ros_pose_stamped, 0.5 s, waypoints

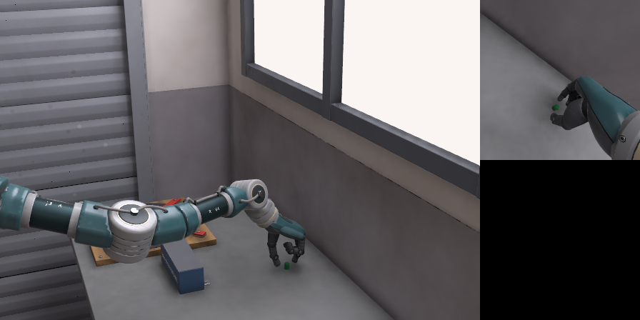R 779 -191 26, 0 1 -100, 100 -10 0, 18, tips 15 23 125, 15 70 125, 6 44 74, -10 40 66, -22 39 60. Base. Camera 66 -1438 783, 41 85 -33, 90 -44 -2
pose: {position: {x: 0.7785, y: -0.1913, z: 0.0257}, orientation: {x: -0.740, y: -0.672, z: -0.005, w: 0.004}}
gripper: {position: 0.0184}
thumb: {thumb_x: 0.0150, thumb_y: 0.0235, thumb_z: 0.1248}
index: {index_x: 0.0153, index_y: 0.0698, index_z: 0.1254}
middle: {middle_x: 0.0058, middle_y: 0.0440, middle_z: 0.0742}
ring: {ring_x: -0.0099, ring_y: 0.0404, ring_z: 0.0660}
little: {little_x: -0.0216, little_y: 0.0393, little_z: 0.0595}
base: {forward: 0.0000, left: 0.0000, turn_left: 0.000}

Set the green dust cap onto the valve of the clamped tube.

pose: {position: {x: 0.7782, y: -0.1919, z: 0.0135}, orientation: {x: -0.741, y: -0.672, z: -0.005, w: 0.003}}
thumb: {thumb_x: 0.0147, thumb_y: 0.0230, thumb_z: 0.1246}
index: {index_x: 0.0148, index_y: 0.0694, index_z: 0.1254}
middle: {middle_x: 0.0057, middle_y: 0.0438, middle_z: 0.0741}
ring: {ring_x: -0.0099, ring_y: 0.0405, ring_z: 0.0655}
little: {little_x: -0.0208, little_y: 0.0388, little_z: 0.0595}
base: {forward: 0.0000, left: 0.0001, turn_left: 0.000}
